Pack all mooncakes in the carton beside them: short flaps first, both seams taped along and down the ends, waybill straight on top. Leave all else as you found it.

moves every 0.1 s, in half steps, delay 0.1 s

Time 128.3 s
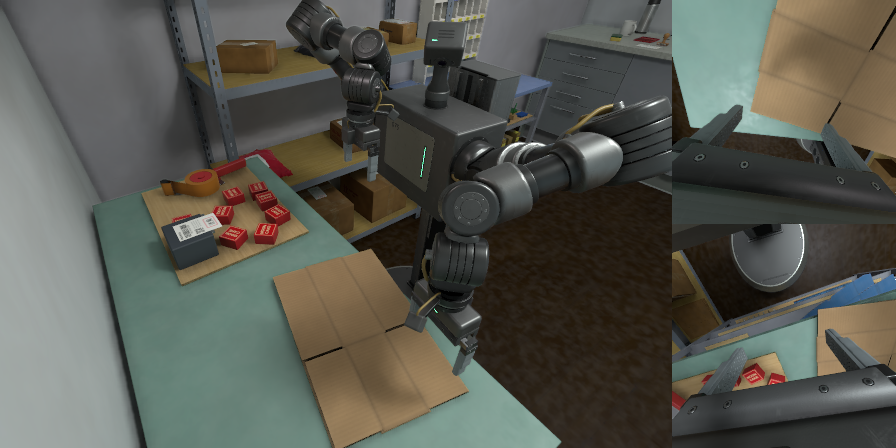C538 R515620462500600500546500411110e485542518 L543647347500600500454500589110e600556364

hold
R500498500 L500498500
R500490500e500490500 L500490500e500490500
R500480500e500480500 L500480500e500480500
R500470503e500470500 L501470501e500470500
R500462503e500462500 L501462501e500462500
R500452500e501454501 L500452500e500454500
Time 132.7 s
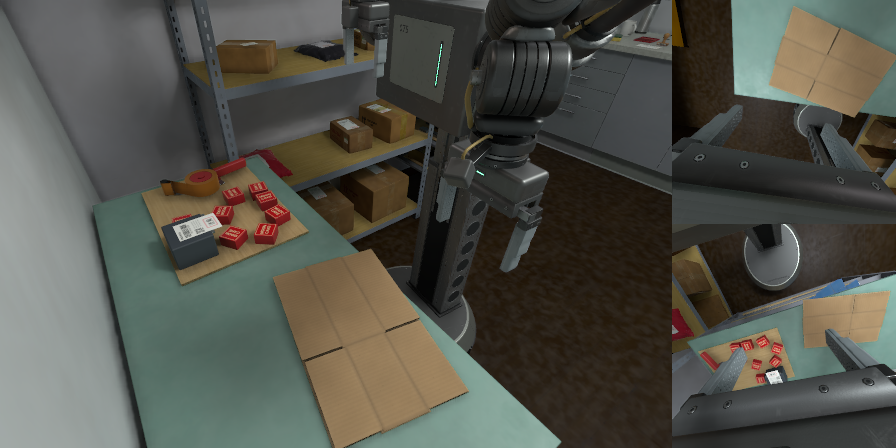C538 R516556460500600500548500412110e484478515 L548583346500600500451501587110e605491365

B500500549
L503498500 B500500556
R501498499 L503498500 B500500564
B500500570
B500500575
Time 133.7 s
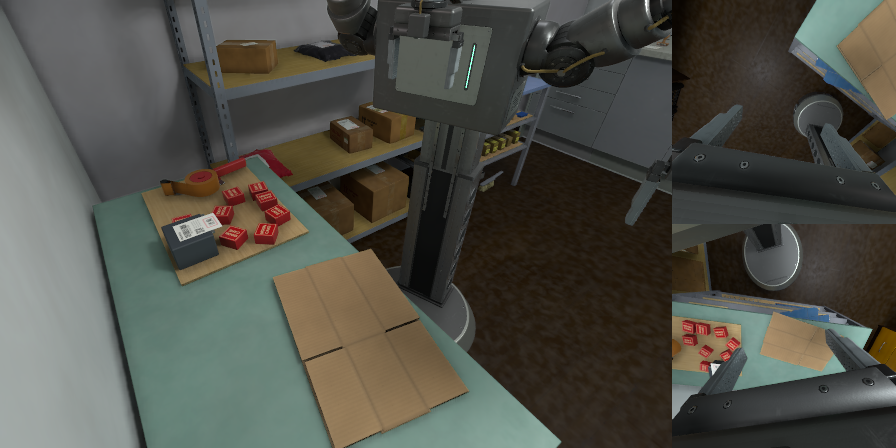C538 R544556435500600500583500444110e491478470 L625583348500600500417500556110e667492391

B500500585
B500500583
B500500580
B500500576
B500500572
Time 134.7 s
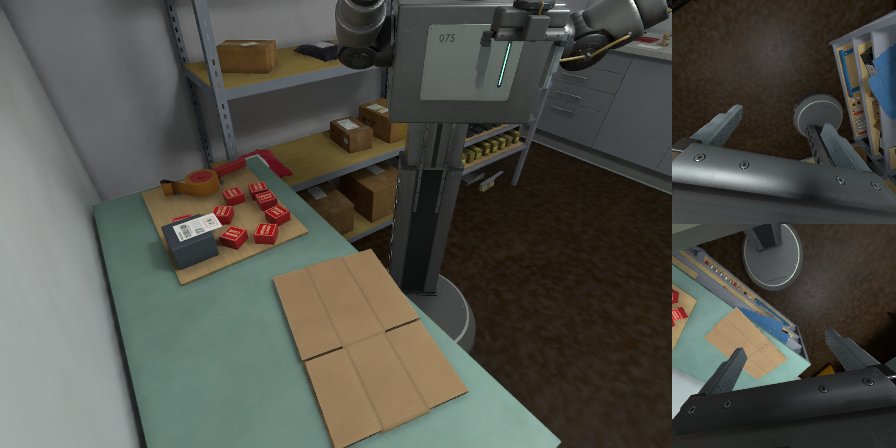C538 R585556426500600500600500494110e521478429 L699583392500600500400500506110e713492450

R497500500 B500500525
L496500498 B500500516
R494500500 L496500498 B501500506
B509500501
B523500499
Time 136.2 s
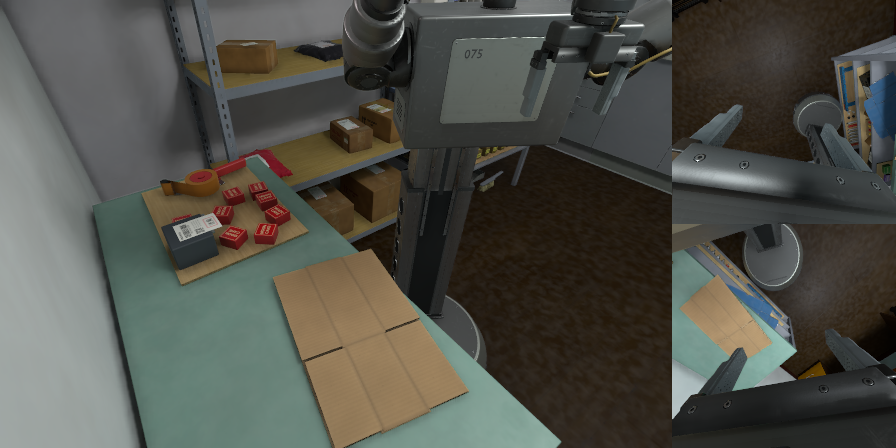C538 R591556393500600500600500501110e527478392 L708583368500600500400500498110e717491427

L498502491 B500500463
R495504488 B500500454
L495500494 B500500445
B500500438
L497496506 B500500431
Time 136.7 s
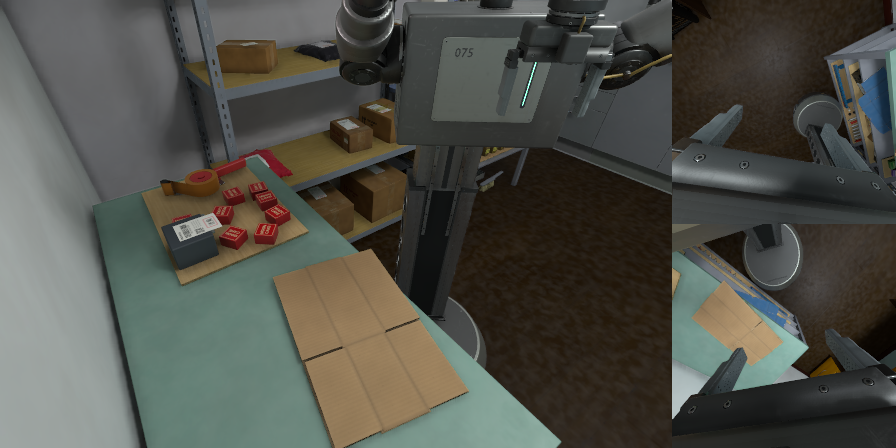C538 R580557393500600500599500487110e517478400 L692584351500600500401500512110e710491408

B500500425
R497500500 L497500497 B500500421
B500500418
B500500416
B500500417
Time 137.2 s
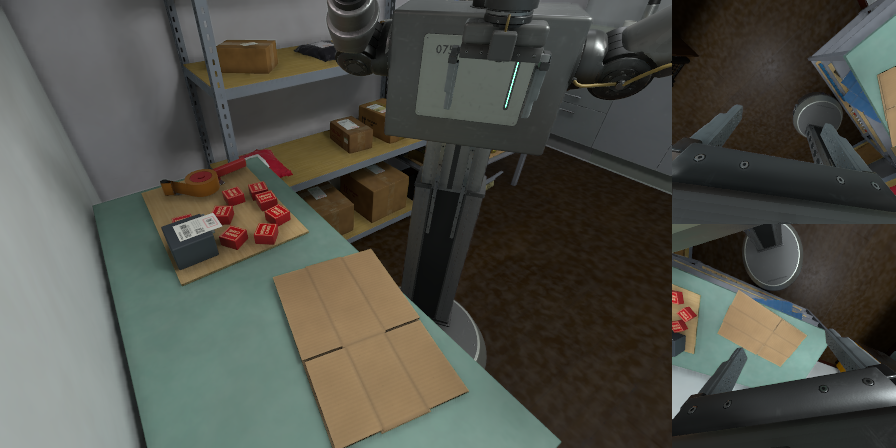C538 R559556397500600500592500461110e499478421 L655583326500600500408500538110e687491376

B500500417
B500500419
B500500423
B500500429
B500500435
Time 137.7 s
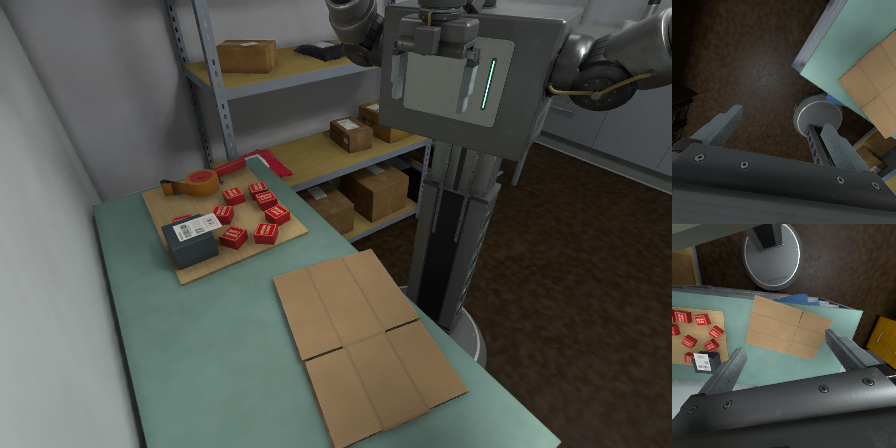C538 R538556407500600500577500436110e488478447 L609583312500600500423500563110e654491350

B500500442
L503498503 B500500451
B500500460
B500500470
R503500497 L504500499 B500500481
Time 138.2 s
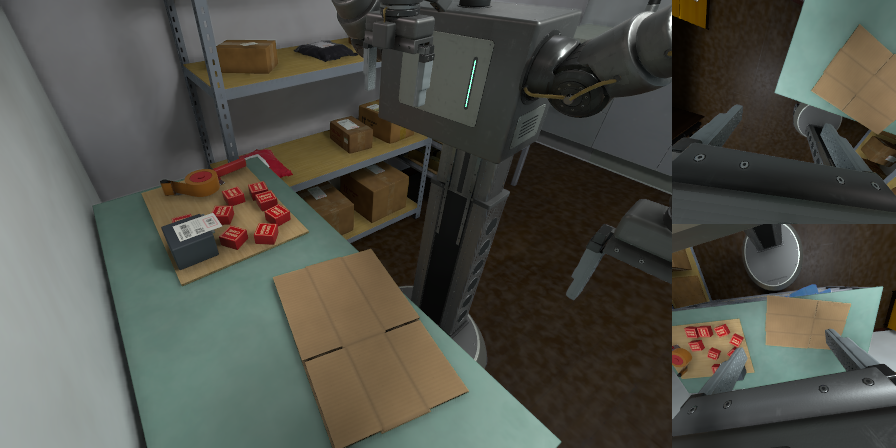C538 R525556417500600500563500422110e485478466 L576583310500600500437500578110e629491338

B500500491
L504500499
hold
hold
hold
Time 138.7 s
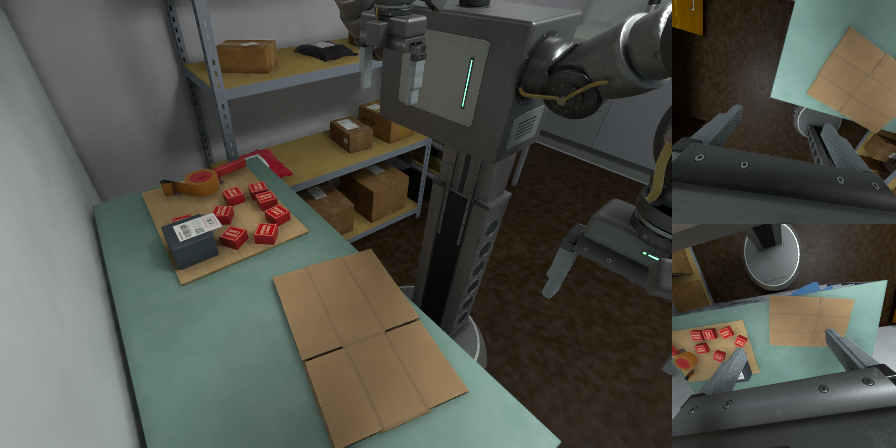C538 R524556419500600500560500420110e485478469 L571583310500600500440500580110e624491336

L499500501
hold
hold
hold
L503500500
L509502498500498500500
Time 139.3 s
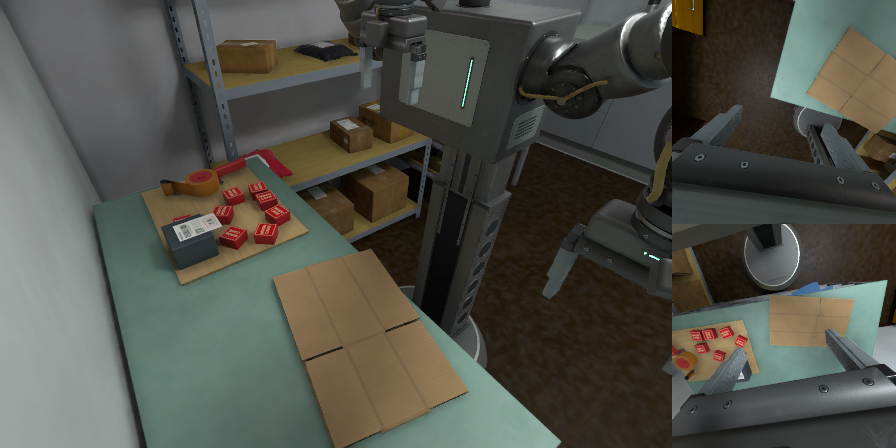C538 R524556419500600500560500420110e485478469 L571583310500600500440500580110e624491336

L520508492500494503500
L533514486500490503500
L547522484500486506500
L557532483500484506500e560532497
L563544486501482507500e567542496
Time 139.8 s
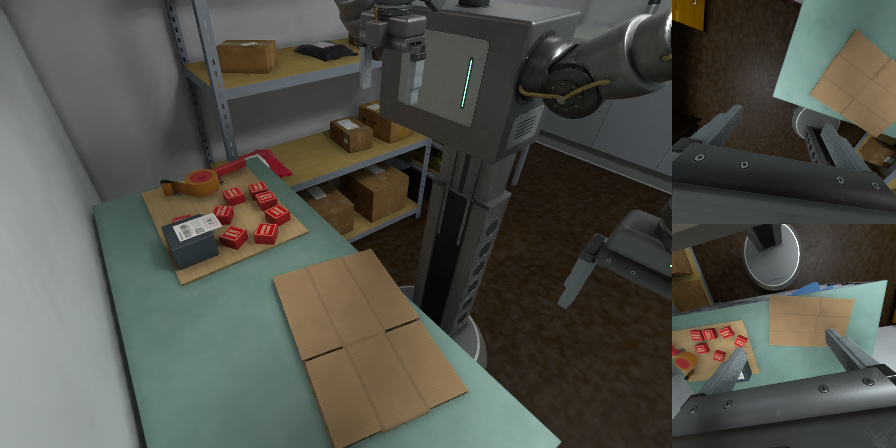C538 R524556419500600500560500420110e485478469 L577586307498600500435499576110e631495336

L567556490504480507500e571554494
L565568500507480507500
L560584510508480509500
L550600522511482509500
L535614535512486508500e560612488
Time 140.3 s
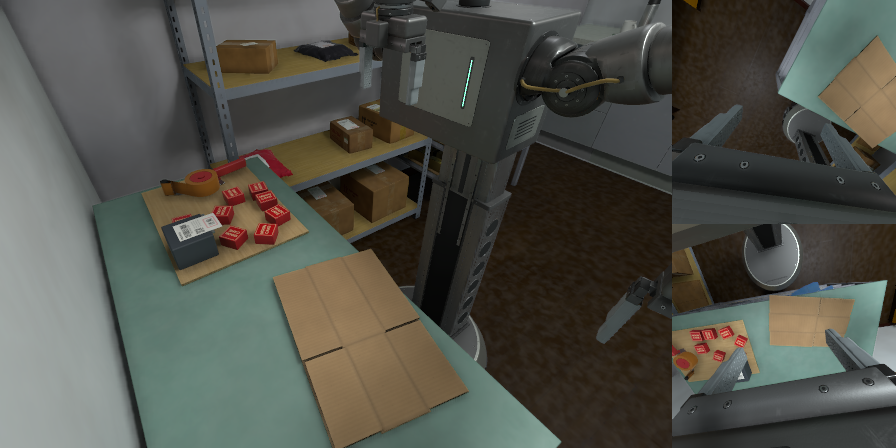C538 R524556419500600500560500420110e484478469 L593601306491600503424491564110e649510334

L516622550515490508500e544626486
L492628568517496509500e527638486
L467628582517502509500e511644485
L442622594517510509500
L419616607517516509500e461642479
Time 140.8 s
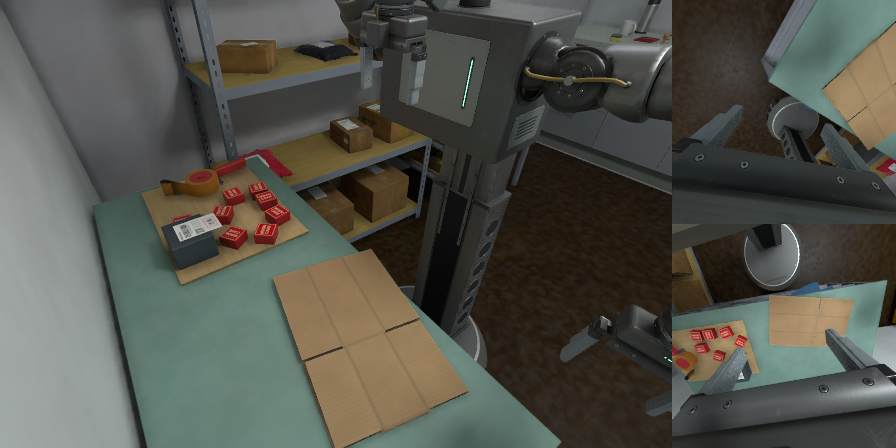C538 R524556419500600500560500420110e485478469 L595631319483597515421477556110e660541331

L406602616515524508500e436636478
L390584620510530507500e415626478
L387566623505536509500e395610480
L385552623501540510500e378592482
L388536617495544510500e365572483
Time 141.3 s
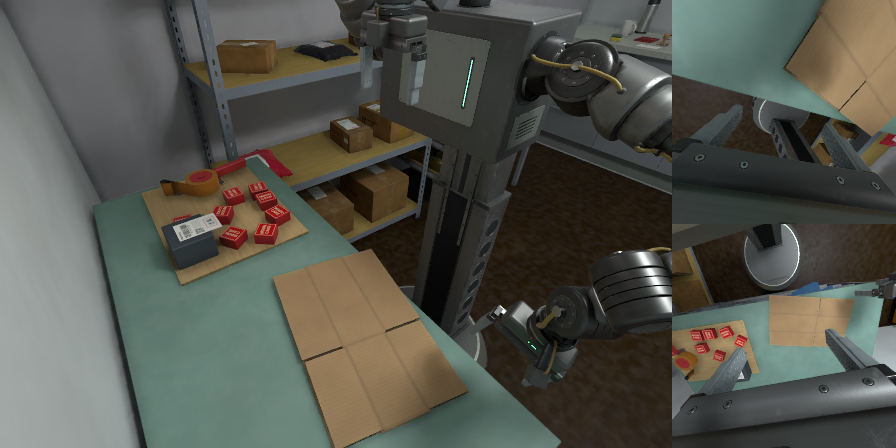C538 R524556419500600500560500420110e485478469 L571655347481594529436465569110e643574326

L397522609491546508500e355552487
L407512597487548509500e355532493
L419504583484548509500e357514498
L431498572480548511500e361498503
L441494557478544509500e368486507
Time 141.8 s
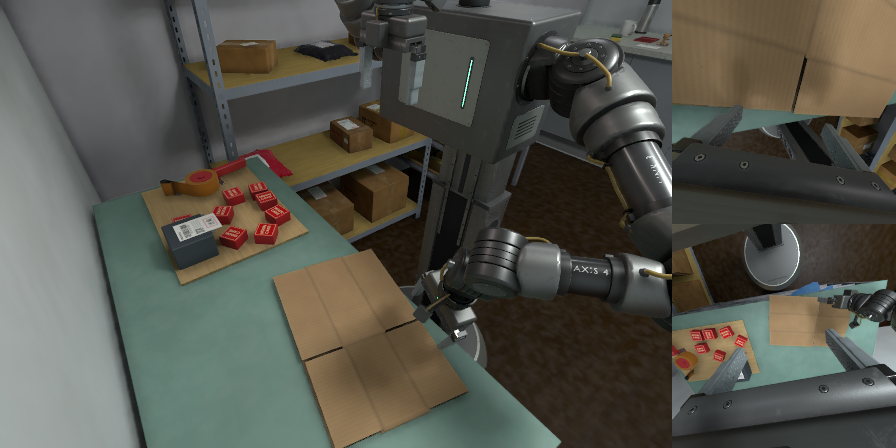C538 R524556419500600500560500420110e485478469 L546661373485595528472468590110e607586323

L449492545476542509500e378478512
L456490532476538509500e392472515
L462488524477534508500e403466516
L470490514480530508500e420466517
L476490509481526506500e433468516
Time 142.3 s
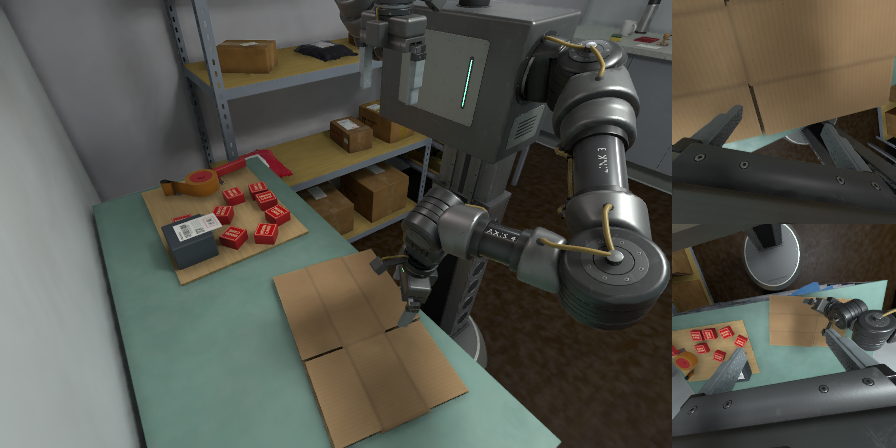C538 R524556419500600500560500420110e485478469 L533659383486598514507487599110e578580326

L481492506486520505500e447474516
L486494502489514502500e461480511
L492496500491508502500e476486506
L497498500496504501500
hold
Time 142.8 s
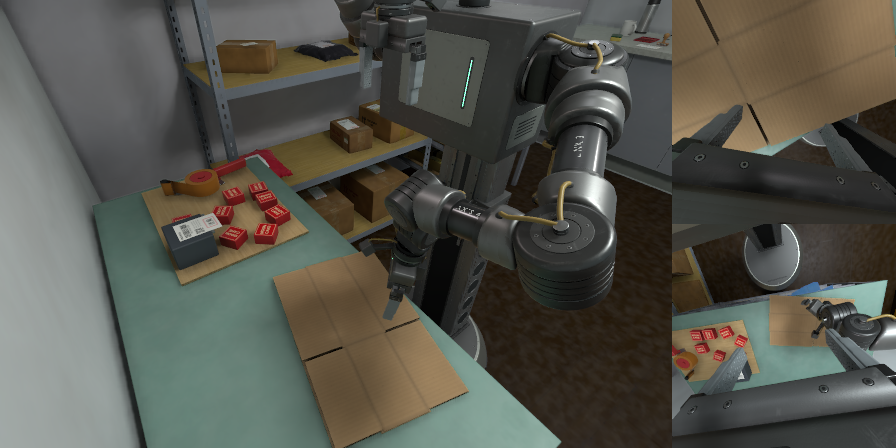C538 R524556419500600500560500420110e485478469 L528657384483599505523499597110e566574329

hold
R499508501500504500460 L500500500
R490550509496528501460
R479598519491552502460
R474626524490568504460
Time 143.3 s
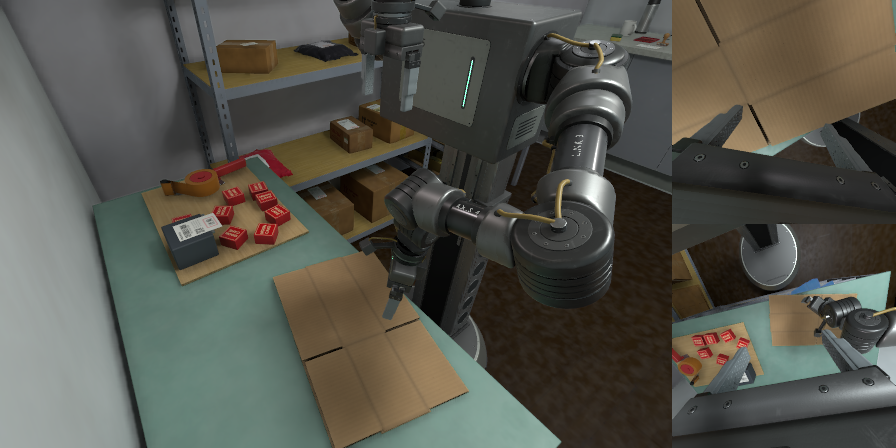C538 R523562420499600498550499414093e483480468 L528657384483598504524500597110e565574329

R471630524489572502500
R474630524489572502500
R475630526489572502500e472576455
R475630526490572504500e485576448
R475628526490572504500
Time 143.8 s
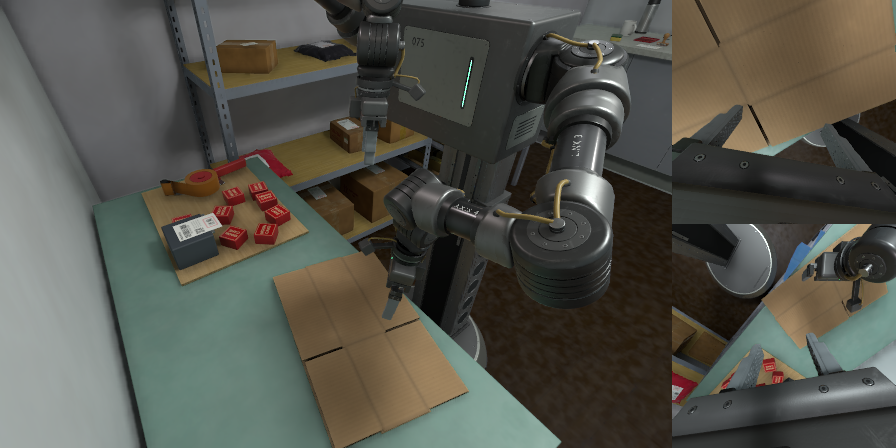C538 R516595426494599491492491401060e471498458 L528657384483599504524500597110e565574329

R473628527490570504500
R472628526489570502500
R472626526489570502500
R473626527490570504500e507610455
R475620526490568504500
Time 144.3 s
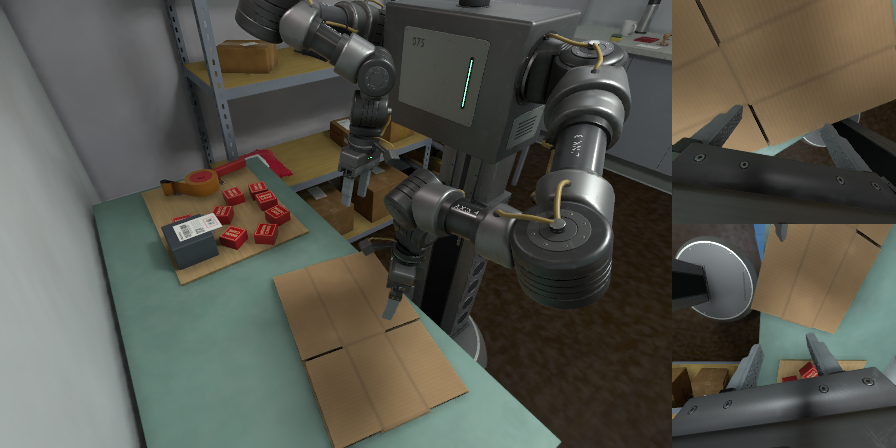C538 R509627432485598489437482424060e469523445 L528657384483599504524500597110e565574329

R478608523490560504500
R482588519491550502500
R485572516494540503500
R488548511496528501500
R494530508497516503500
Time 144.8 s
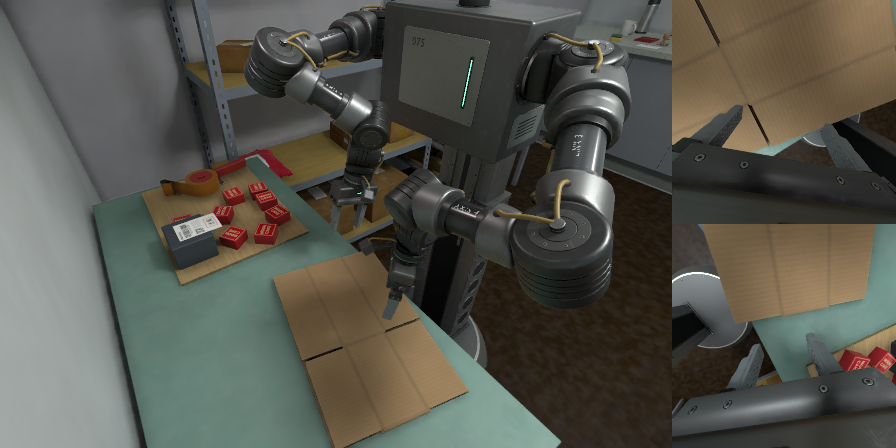C538 R504650437478597491411477460060e470547440 L528657384483599504524500597110e565574329

R497512503499508501500
hold
hold
hold
L499520499500500500460e501506501
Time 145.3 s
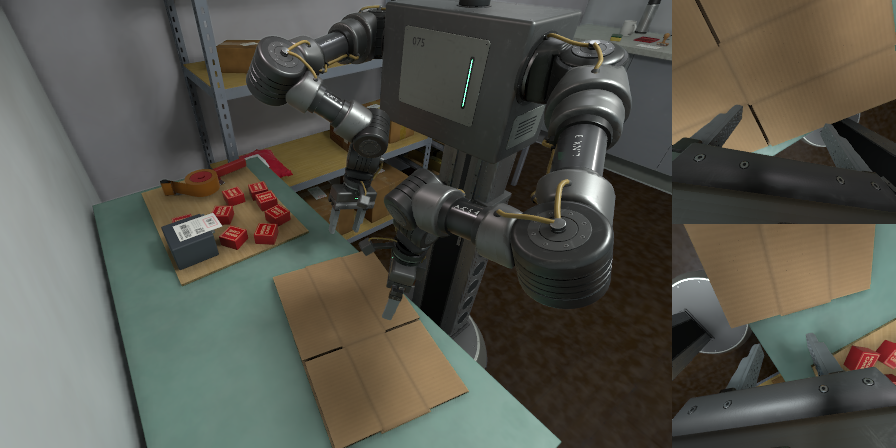C538 R504653438477597491409476465060e470551440 L528657384483599504524500597110e565574329

L497540497500500500460e506518503
L497552497500502500460e511530503
L497550497501502501460
L497540497
L499526499
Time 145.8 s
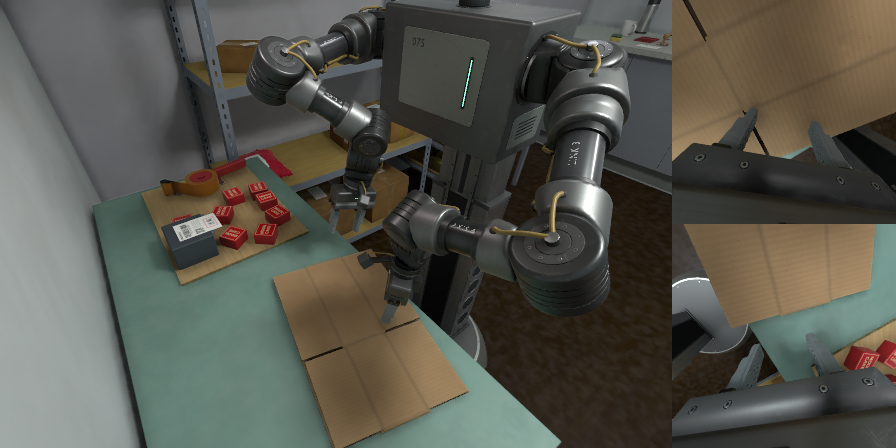C538 R504653438477597491410476465060e470551440 L528667384483598505524500597065e567579330

L500518500
L501516501
hold
L501514501
hold
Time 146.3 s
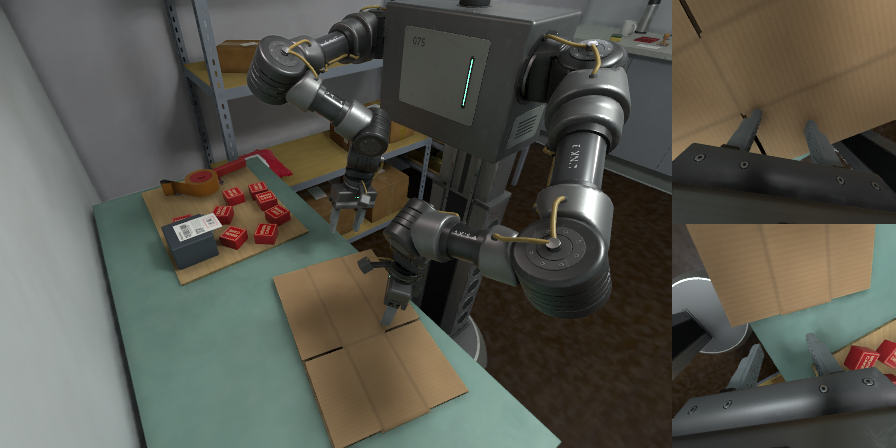C538 R504653438477597491410476465060e470551440 L527670384482598504524500597061e569582330

hold
L474508513
R497500500 L448502526
L428502534
R496502501 L432502533500498500500
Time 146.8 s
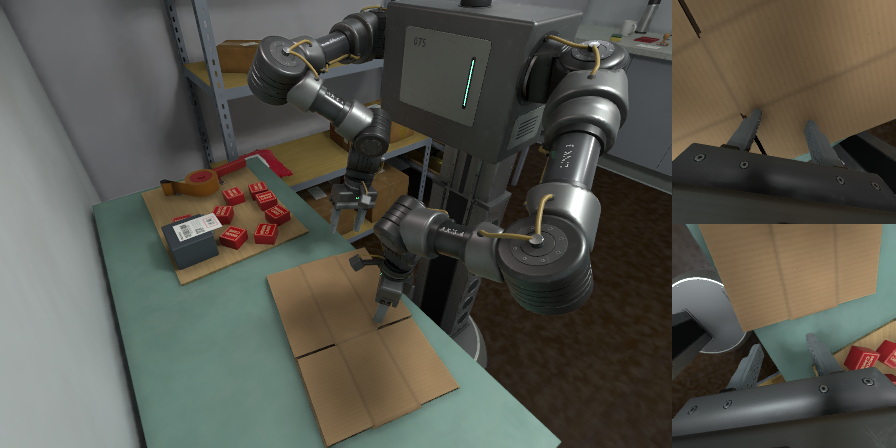C538 R504653438477597491410476465060e470551440 L522669386483598504524500597061e564582332

L442502529
L455502522
L470502514
L480496508501502501485e484490509
L482470501503512503500
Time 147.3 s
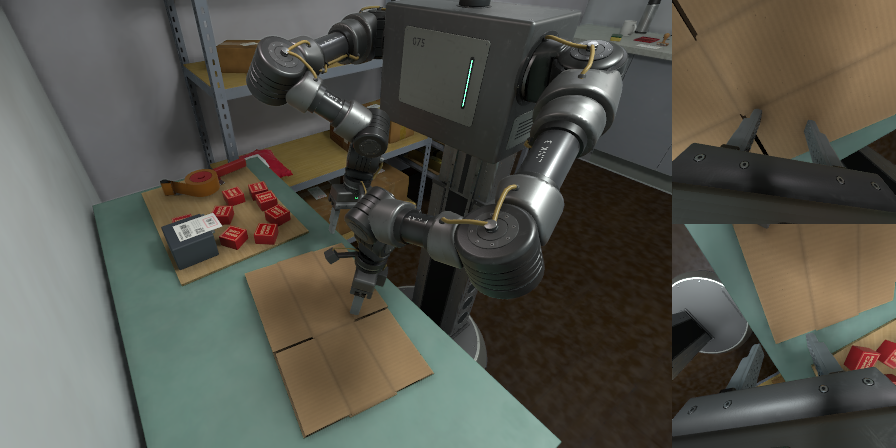C538 R504653438477597491410476465060e470551440 L510669392483598504523500597061e553583340

R500500497 L478444491504524504500
R508504479 L468448480508542509500
R517510460 L457468471512560513500
R522514447 L450482467514570515500
R521514446 L450486467515570516500
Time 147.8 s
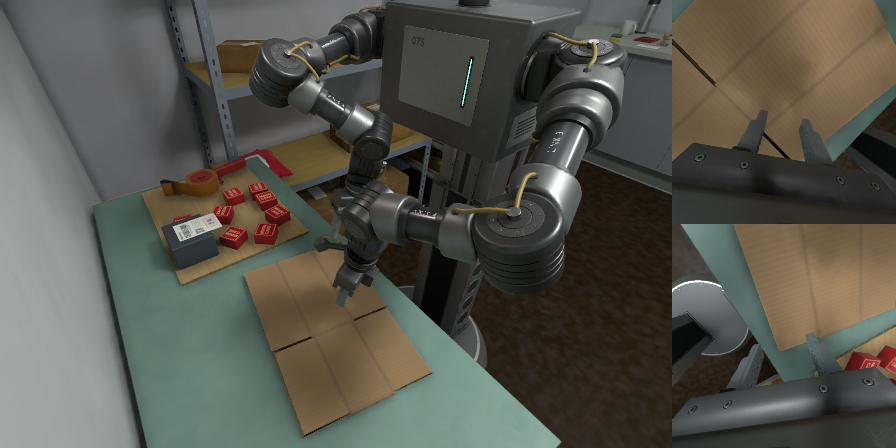C538 R506654433478597491409476465060e472552439 L502660388480597516554497584046e556575335

R519514450 L453486470514566515500
R516512455 L456488473512562513500e494476497
R514510462 L464488479509552513500
R511508471 L472490482507542510500
R508506479 L482494487504528507500
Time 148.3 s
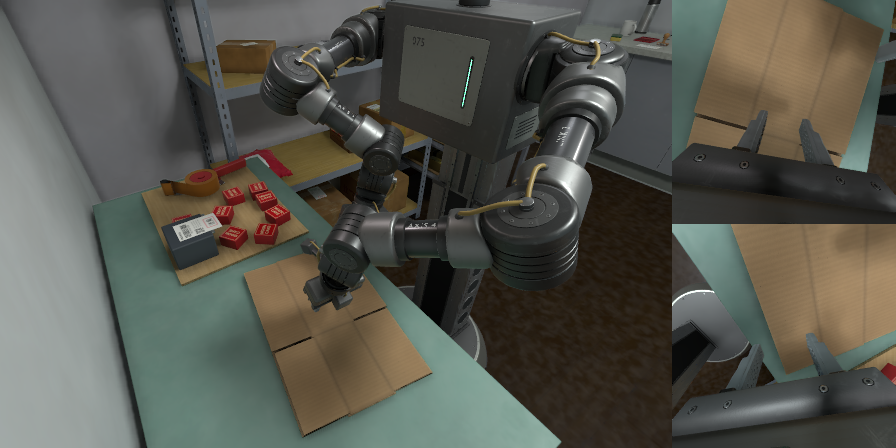C538 R510657422477597492409476465060e477554435 L492657381483592536588498547046e557570333

R505504487 L489496491503518503500
L496500498501508501500
hold
hold
L501500499
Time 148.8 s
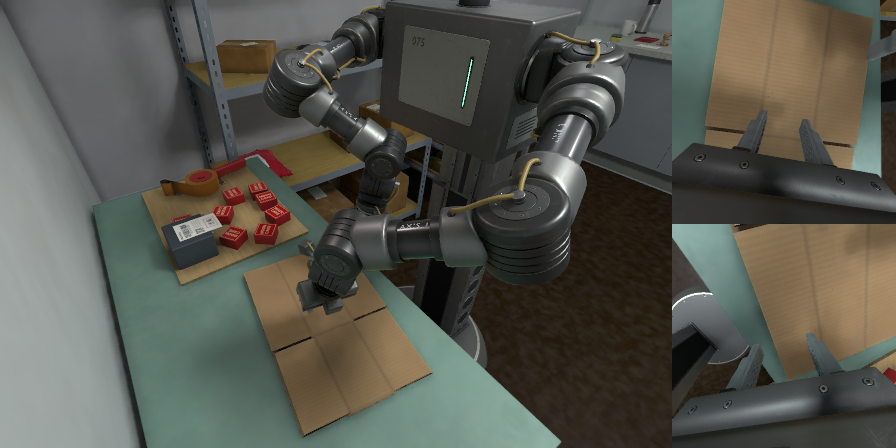C538 R511658419477597491410476465060e479555434 L490657379485591540593500536046e554569334

hold
hold
R497512500500498500500 L501520499500496500500
R497526500500496500500e493528507 L504542496500494500500
R494534500500494500500e488546514 L507556496500492500500
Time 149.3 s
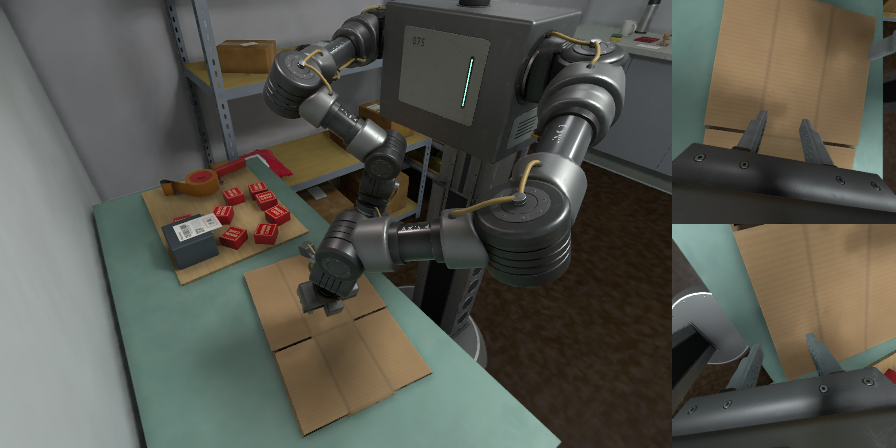C538 R510660419478597491410476464060e478556434 L490659379484591539593500538046e555570334

R493534498500494500500e491544514 L504552496500492500500
R494534500500494500500 L503542497
R494532500500494500500 L501528499
R497520500 L500520500
R497508500 L501518501
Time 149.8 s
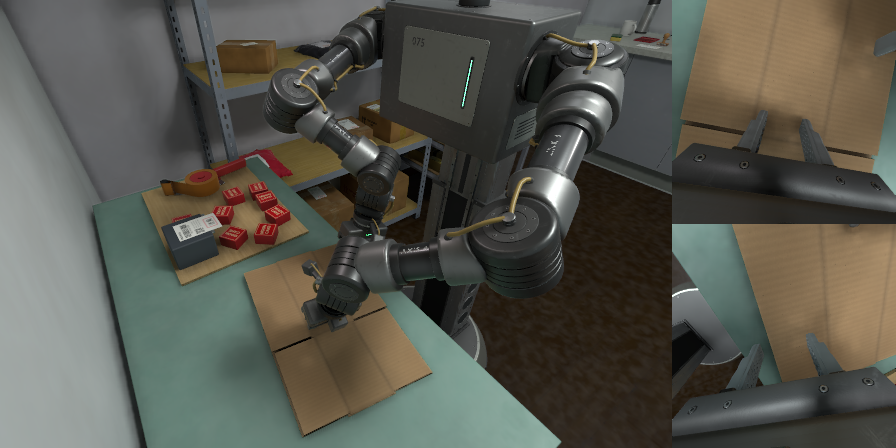C538 R509668419478597491412476460060e476565437 L491669378482590539591500541046e556577336

L501520501
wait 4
R496500498
hold
hold
R497502497
hold
hold
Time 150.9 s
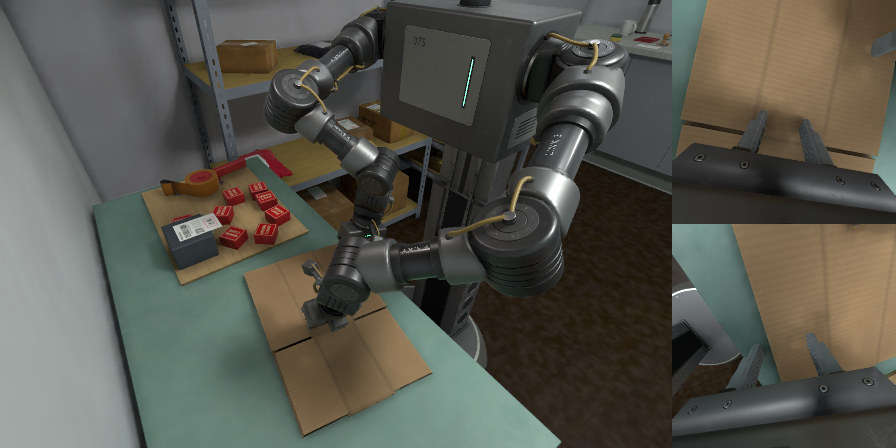C538 R509668419478597490412476460060e476566438 L491669378482590539591500541046e556577336

R493508495
R486514494e490520512
R478514491
R476506489
R481492491
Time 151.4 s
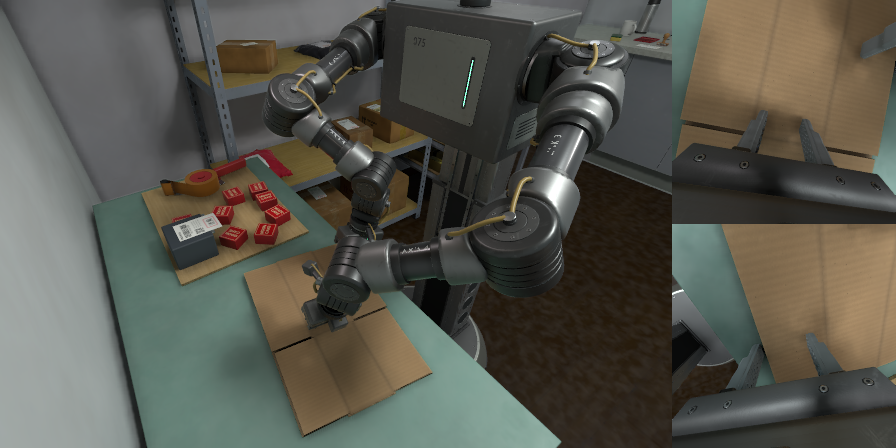C538 R506670418478597490412476459060e474568439 L491669378482590539591500541046e556577336

R488482492
R488470492
R486464491 L504520502
R481456488
R475452485
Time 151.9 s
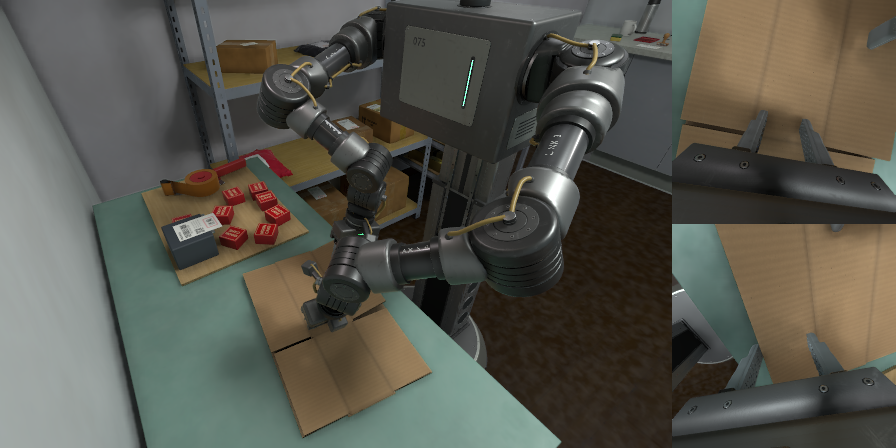C538 R505664417479597491412477459062e472564440 L491669378482590539591500542046e556577336

R467450482
R461452479
R453454475
R447460472
R440468471497502503500
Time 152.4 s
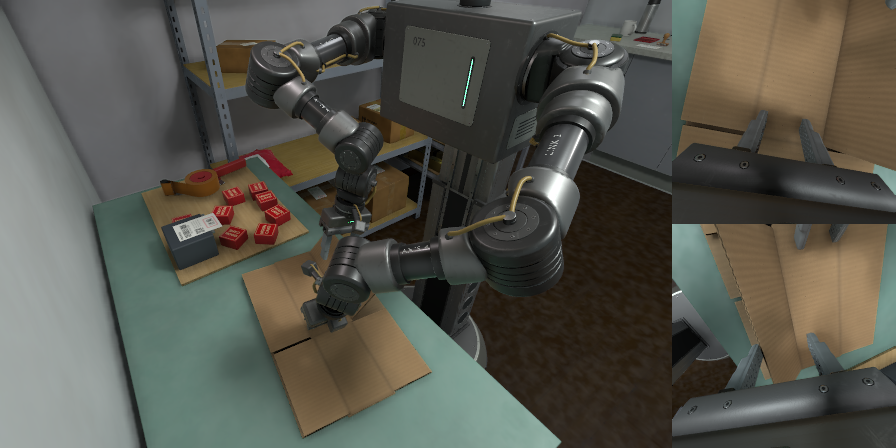C538 R498653414479597491412477459062e467554443 L490669378482590539591501542045e556577336

R440480471
R453508475
R475534485499500501460
R500538500499500501460
R518526508499502501460
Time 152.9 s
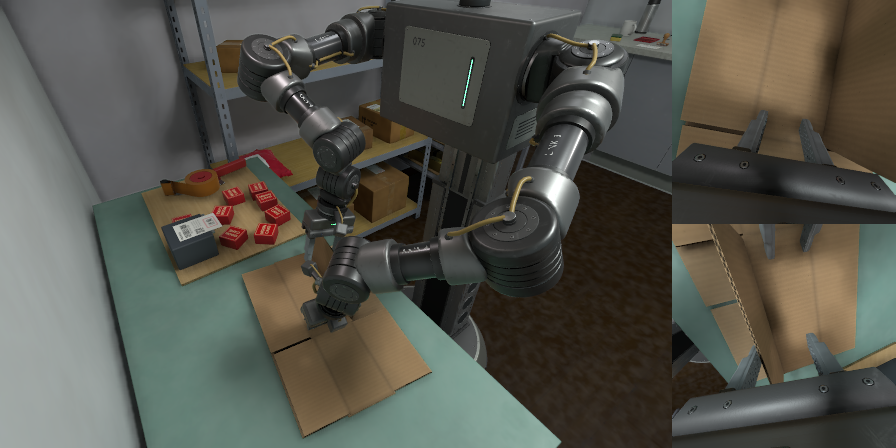C538 R489652410479597491412477459057e463551446 L490669378482590539591500542045e556577336

R528520512500502503460
R526518511500500503464
R515514508
hold
hold
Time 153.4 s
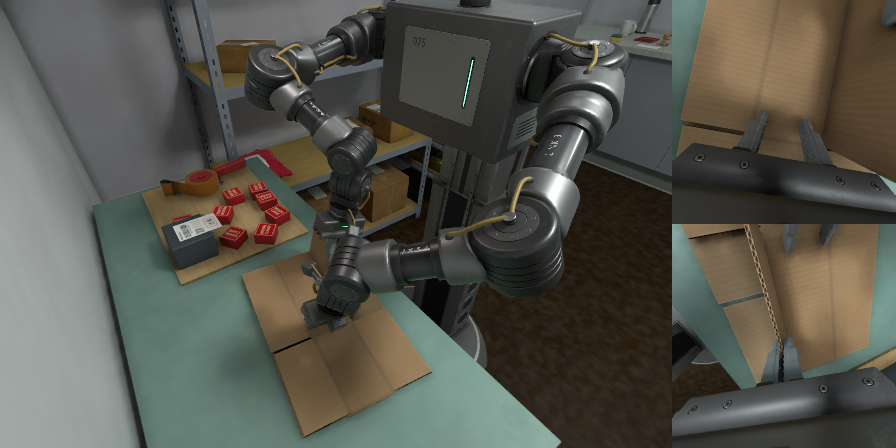C538 R495655413478597490412476459003e466555444 L490669378482590539591500542045e556577336

hold
R500506500 L529476476
R500504500 L550432451499502499515
R503496500501502499500 L551394434498506507500e571422435
R504482499503504500500 L543388441498514513500
